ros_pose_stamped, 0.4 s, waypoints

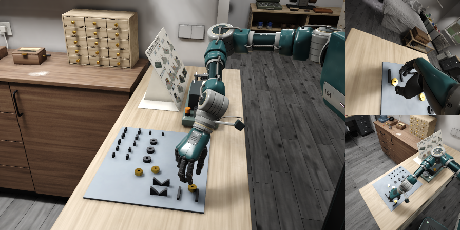R 510 37 66, 1 1 -100, 71 71 1, 36, tips 15 21 124, 24 73 126, 6 73 126, -10 40 66, -22 39 59. Base. Camera 673 781 695, -11 -87 -49, -99 12 2
pose: {position: {x: 0.5103, y: 0.0374, z: 0.0659}, orientation: {x: 0.384, y: 0.923, z: 0.004, w: 0.002}}
gripper: {position: 0.0364}
thumb: {thumb_x: 0.0153, thumb_y: 0.0211, thumb_z: 0.1244}
index: {index_x: 0.0240, index_y: 0.0725, index_z: 0.1257}
middle: {middle_x: 0.0064, middle_y: 0.0726, middle_z: 0.1255}
ring: {ring_x: -0.0096, ring_y: 0.0403, ring_z: 0.0656}
little: {little_x: -0.0217, little_y: 0.0389, little_z: 0.0595}
base: {forward: 0.0000, left: 0.0000, turn_left: 0.000}

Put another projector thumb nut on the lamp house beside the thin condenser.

pose: {position: {x: 0.5089, y: 0.0401, z: 0.0265}, orientation: {x: 0.382, y: 0.924, z: 0.007, w: 0.004}}
gripper: {position: 0.0361}
thumb: {thumb_x: 0.0153, thumb_y: 0.0220, thumb_z: 0.1239}
index: {index_x: 0.0240, index_y: 0.0723, index_z: 0.1248}
middle: {middle_x: 0.0063, middle_y: 0.0727, middle_z: 0.1255}
ring: {ring_x: -0.0097, ring_y: 0.0402, ring_z: 0.0655}
little: {little_x: -0.0216, little_y: 0.0389, little_z: 0.0595}
base: {forward: 0.0001, left: -0.0002, turn_left: 0.000}
